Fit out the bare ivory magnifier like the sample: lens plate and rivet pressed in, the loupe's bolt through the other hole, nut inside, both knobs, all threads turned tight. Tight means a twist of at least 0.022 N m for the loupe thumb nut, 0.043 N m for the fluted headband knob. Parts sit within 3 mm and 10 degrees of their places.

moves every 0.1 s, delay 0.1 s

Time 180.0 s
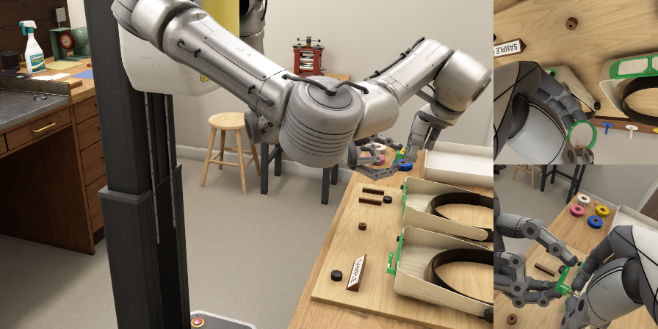C524 R585603491473596505530504595000t518539622i519563624m507548575r489544567e523555415 L579607498596510475523427564029t514475634i525429635m508430635r489453560e510618592

R497500497524502493500t500499500i500500499m500500502r500500502 L492505486442495517500t497463487e446501511
R498501498520502494500i500500499 L493503488452497514500t497463487
R498501499511501496500t500499500i500500499 L496501494472498508500t497463487
R499500501499500500500t500499500i500501500 L499500501501501499500t497463487
R501499503487499504500t500498500i500501500 L503498509531504489500t496463487e552498518
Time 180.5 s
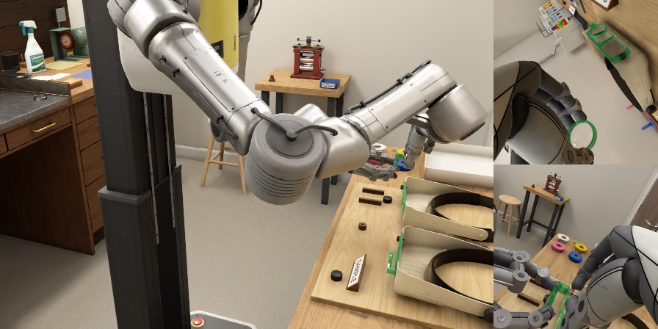C524 R584603491483592534532472591002t518538622i519565624m507547577r489544568e511568410 L577609493596514475526496596030t514476634i525429635m508430635r489453560e486619596

R502499505480498507500t500497500i500503500 L506496515550506484500t496463487e575495514
R502499505477497508500 L506493516557506482500t496463487i498523491e579492498
R500499503476497508500t500498500i500501500m500500501r500500501 L504489513559506482500t496463487e575489480
R498498502476498507500m500500502r500500502 L502486509559506482500t496463487e569486466
R498498502476498507500m500500503r500500503 L501484505559506482500t496463487e561483456
